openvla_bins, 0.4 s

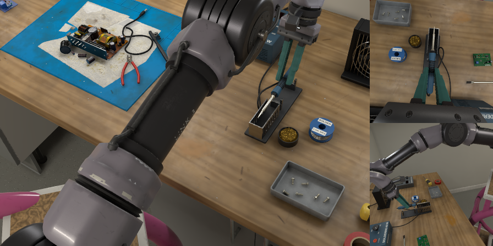R 231 -106 1132, -15 84 51, -82 -40 41, 15. Camera 1763, -8 -63 -77

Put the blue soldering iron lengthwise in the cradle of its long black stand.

129 133 136 126 128 128 0
